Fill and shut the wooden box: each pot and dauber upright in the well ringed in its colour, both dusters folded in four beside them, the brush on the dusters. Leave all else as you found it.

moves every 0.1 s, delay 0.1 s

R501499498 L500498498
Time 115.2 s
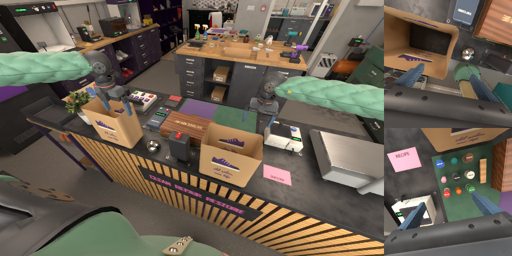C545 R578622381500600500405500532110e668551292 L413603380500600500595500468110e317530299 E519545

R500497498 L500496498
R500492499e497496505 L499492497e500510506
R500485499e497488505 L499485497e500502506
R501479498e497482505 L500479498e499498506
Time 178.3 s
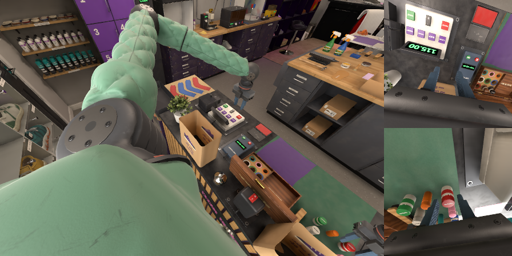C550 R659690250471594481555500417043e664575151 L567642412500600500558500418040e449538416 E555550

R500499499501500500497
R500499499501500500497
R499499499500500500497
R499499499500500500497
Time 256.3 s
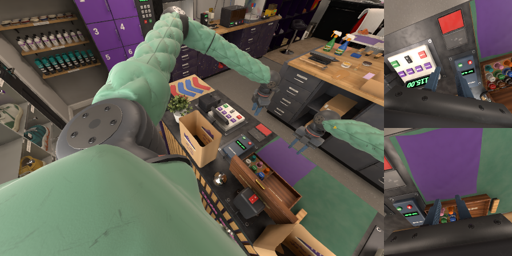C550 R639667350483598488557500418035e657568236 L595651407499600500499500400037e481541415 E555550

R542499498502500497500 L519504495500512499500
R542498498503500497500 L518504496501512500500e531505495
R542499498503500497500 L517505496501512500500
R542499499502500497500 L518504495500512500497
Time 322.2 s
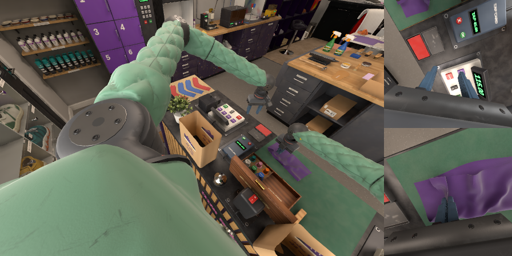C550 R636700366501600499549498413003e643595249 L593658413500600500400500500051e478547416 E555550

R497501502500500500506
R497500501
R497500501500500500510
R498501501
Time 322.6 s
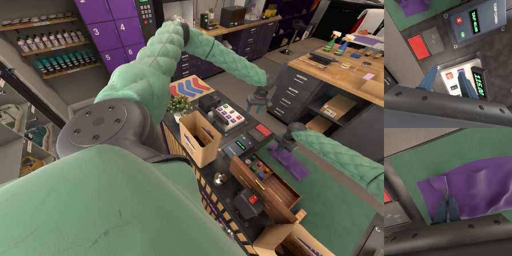C550 R635700367501600498549498413012e643595250 L593658413500600500400500500051e478547416 E555550

R498501501500500500506
R498500501
R498500501501500500505
R498501501
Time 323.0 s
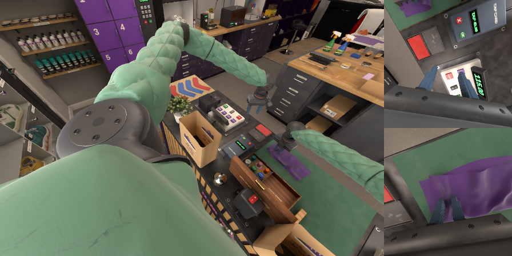C550 R635700368501600499549499413023e642595251 L593658413500600500400500500051e478546416 E555550

R498501501500500500506
R498500502
R497500502500500500505
R497501501
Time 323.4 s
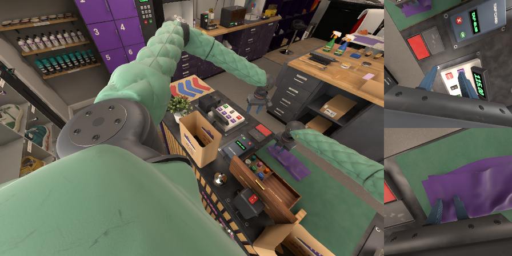C550 R634700369501600499549499413033e641595252 L593658413500600500400500500051e478547416 E555550

R498501501
R498500500
hold
hold
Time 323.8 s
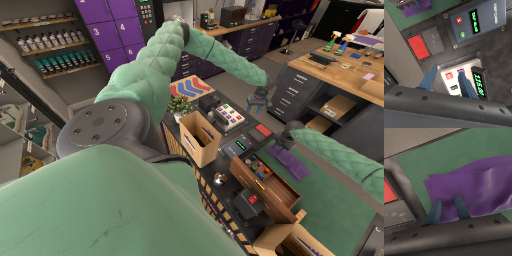C550 R634700370501600499549499413033e641595252 L593658413500600500400500500051e478547416 E555550

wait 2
R499497498
R499495498
R500494499500500499500
R500493499
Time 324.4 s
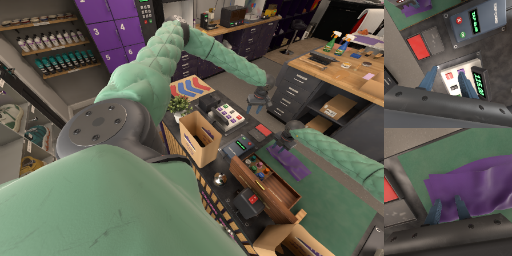C550 R634699370501600499549498413033e641594252 L593658413500600500400500500051e478546415 E555550

hold
hold
hold
hold
hold
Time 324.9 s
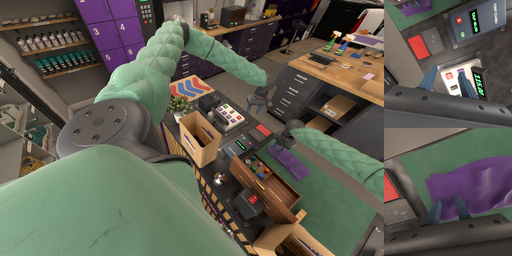C550 R634698370501600499549498413033e642594252 L593658413500600500400500500051e478546415 E555550

hold
hold
hold
R499498499
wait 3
R499499501499501500506
R498500503499501500516
R497501503
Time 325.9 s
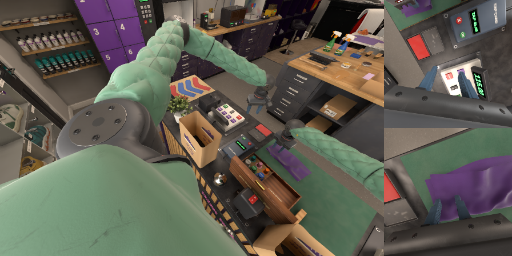C550 R634698371501600498548498413034e640594254 L593658413500600500400500500051e478546416 E555550

R498501502
R499500500
R500500499
R500500498
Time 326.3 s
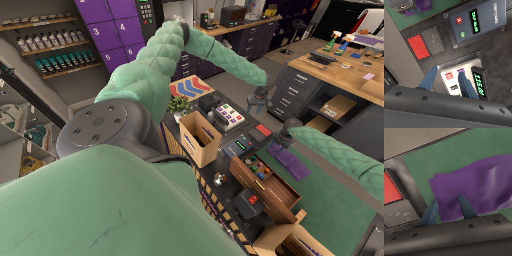C550 R633699372501600498548497412049e639595255 L593658413500600500400500500051e478546415 E555550

hold
R500499499
hold
hold
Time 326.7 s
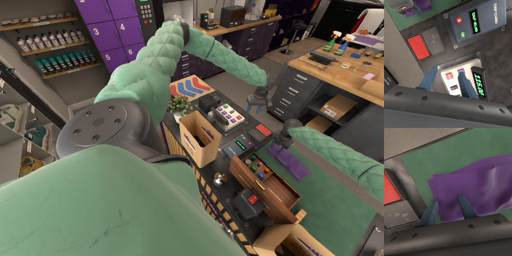C550 R633700372501600498548497412049e639595255 L593658413500600500400500500051e478546416 E555550

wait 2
R499499498
R499501498
R500503498
R500504498
hold
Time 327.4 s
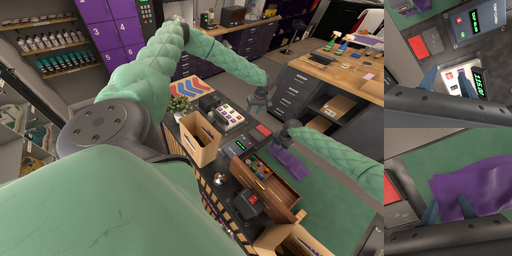C550 R633700372501600498548498413049e639595255 L593658413500600500400500500051e478546416 E555550

hold
hold
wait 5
R500504497499500499495
hold
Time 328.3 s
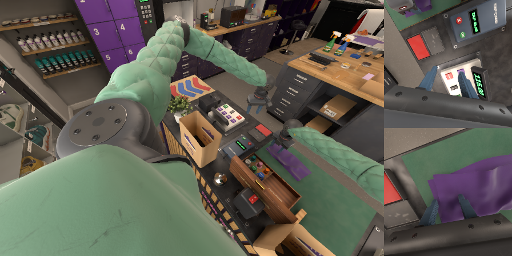C550 R634700372501600498549498413049e639596255 L593658413500600500400500500051e479547416 E555550

R501504496499500500490
R502504494
R503504493499500499495
R503504492
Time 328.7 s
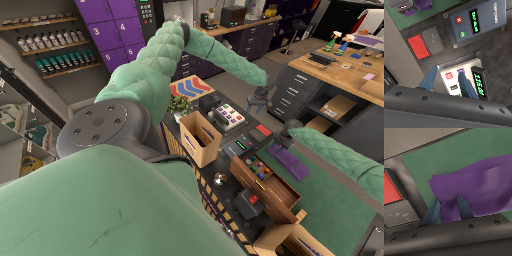C550 R634700372501600499549499413036e640596254 L593658413500600500400500500051e479547415 E555550

hold
hold
hold
hold
R502504494499501499494
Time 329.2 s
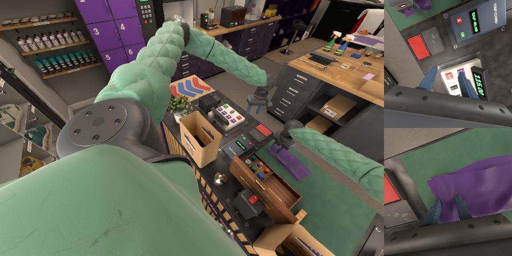C550 R634700371501600499549499413036e640596254 L593658413500600500400500500051e479547416 E555550

hold
R503504493498500499490
R503504492
R503504493499500500493
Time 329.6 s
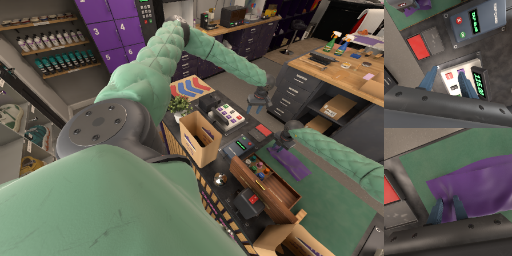C550 R634700371501600499549498413026e641595253 L593658413500600500400500500051e479547416 E555550

R503504493
R503504493499500499495
R503504492
R503504492499500499495
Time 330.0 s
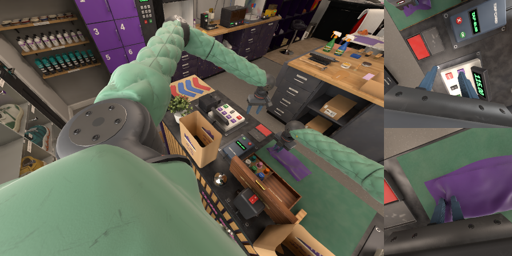C550 R635700370501600499549499413015e642595252 L593658413500600500400500500051e479547416 E555550

R503503493
R502504494499500500495
R502504493
R501504494499500500495
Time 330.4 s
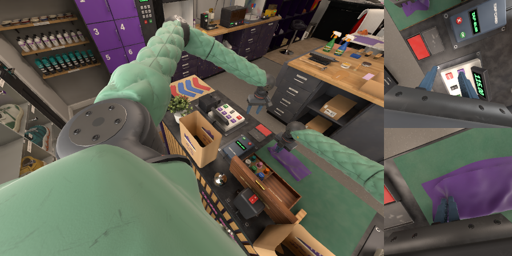C550 R636700368501600499549498413004e642595251 L593658413500600500400500500051e479547416 E555550

R502503494
R502504494
hold
hold
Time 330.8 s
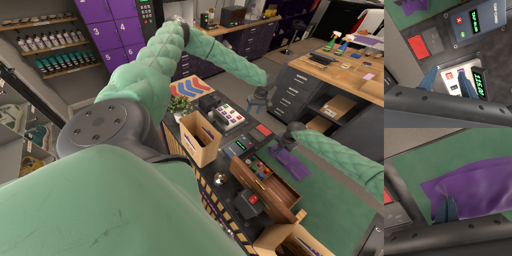C550 R636700367501600498549498413003e643595250 L593658413500600500400500500051e479547416 E555550

R501503495
R501504495
hold
hold
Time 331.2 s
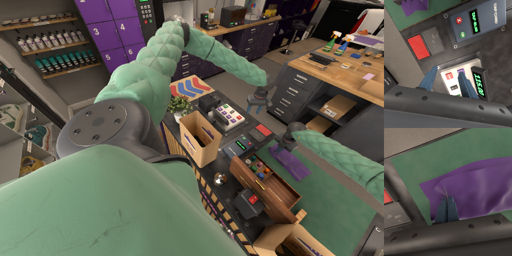C550 R636700367501600498549498413003e643595250 L593658413500600500400500500051e479547416 E555550

hold
R500500497
R501501496
R501500496500501500500
R502499495
R503499495
R504499494
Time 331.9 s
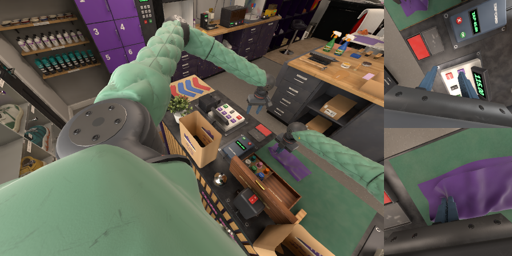C550 R636700366501600498548498412003e643595249 L593658413500600500400500500051e478546415 E555550

R504499494
R505499494
R505499494
R504499494
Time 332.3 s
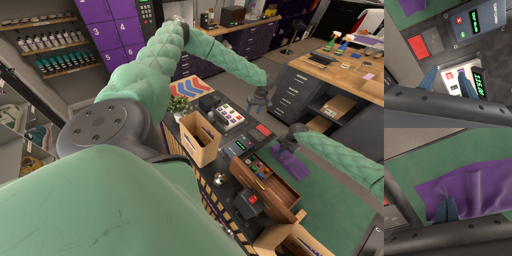C550 R639700364501600498548498412003e644594247 L593658413500600500400500500051e478546416 E555550

R502499495
R501499497500500499510
R499499500500500499507
R497499502500500500516
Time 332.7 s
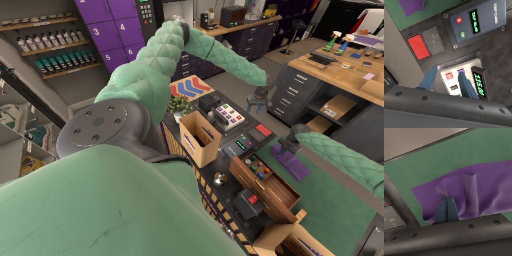C550 R639700363502600498548497412011e644594247 L593658413500600500400500500051e478546416 E555550

R497499503
R497499503500500500515
R497499503
R497499504500500500510
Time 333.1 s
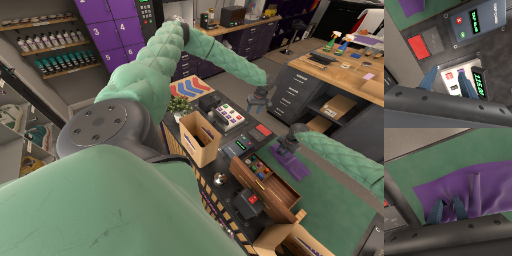C550 R639700365502600497548497412028e643595249 L593658413500600500400500500051e478546416 E555550

R496499504
R496499504501500500509
R497499503
R497499503500500500510
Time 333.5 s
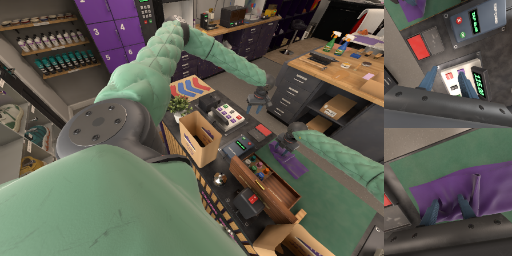C550 R637700367501600498548498412046e642595251 L593658413500600500400500500051e478546416 E555550

R497499503
R497499503
hold
R499499500
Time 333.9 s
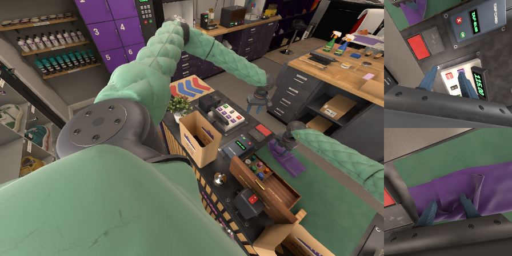C550 R636700369501600498548497412056e641595252 L593658413500600500400500500051e478546416 E555550

hold
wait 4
R499497499501498500500
R499494499501496500500
R500492499501495500500
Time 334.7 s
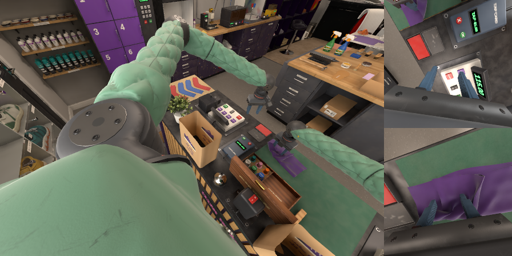C550 R636699369501600499551498414056e641595252 L593658413500600500400500500051e478546415 E555550

R500492500501495500509
R499495501
R498497502500499500517
R497499503
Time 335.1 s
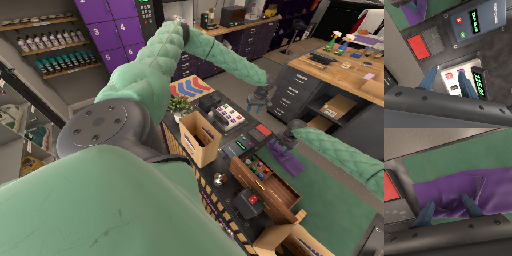C550 R636698370501600499555499416073e642594252 L593658413500600500400500500051e478546416 E555550

R497499505500500500509
R498498505
R498498504500500500509
R498498503
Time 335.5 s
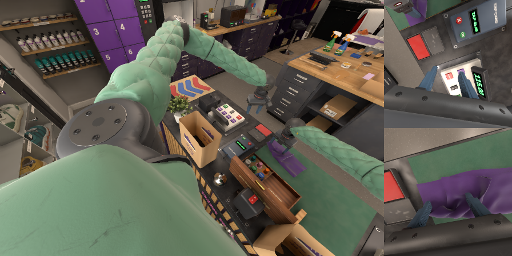C550 R635698373501600499555499416091e640594254 L593658413500600500400500500051e478546415 E555550

R498499502
R499500501
R499501500
R499500499
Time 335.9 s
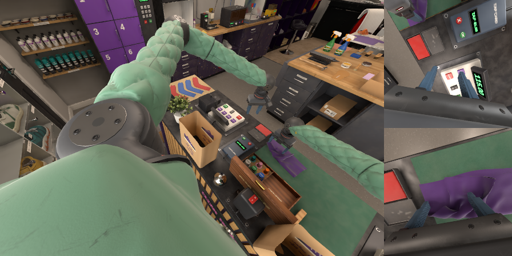C550 R635698374501600499555499416091e639595256 L593658413500600500400500500051e478546415 E555550

hold
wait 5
R500501498
R500502498
R500501498
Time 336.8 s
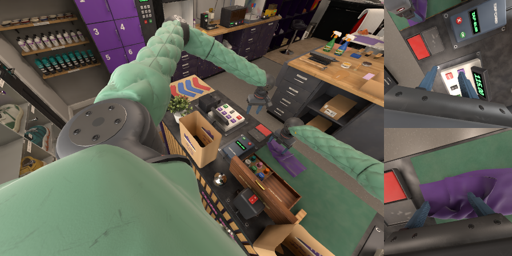C550 R635699374501600499555499416091e638595256 L593658413500600500400500500051e478546415 E555550

hold
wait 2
R499499499
R499501499
R500502498
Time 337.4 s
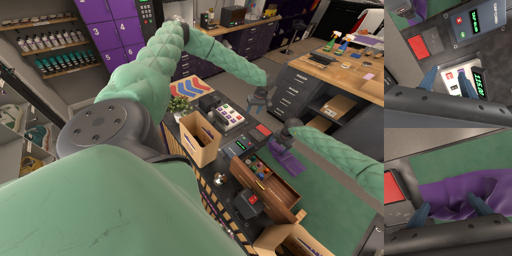C550 R635700374501600499555499416091e638596256 L593658413500600500400500500051e478546415 E555550

R500503498
R500503498500500500500
hold
hold
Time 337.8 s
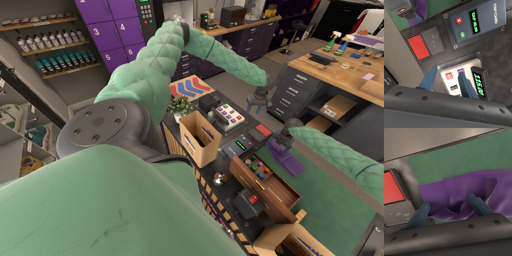C550 R635700374500600500555500416091e638596256 L593658413500600500400500500051e479547416 E555550

hold
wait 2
R499503499500500499493
R498503500
R498502501500500500490
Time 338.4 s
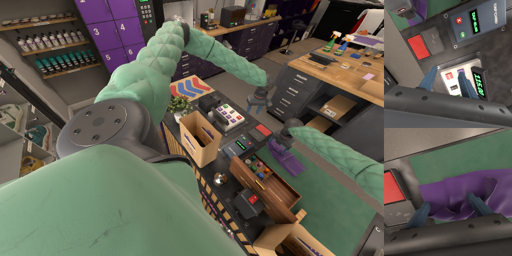C550 R635700375501600500555499416084e638596257 L593658413500600500400500500051e479547416 E555550

R498502501
R497503501500500500492
R497502502
R497502501500500500494
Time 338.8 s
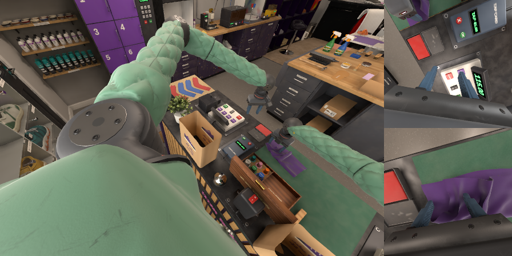C550 R634700376501600500555499417071e637596258 L593658413500600500400500500051e478547416 E555550

R496502502
R497503502500500500493
R496502502
R496502501500500500494
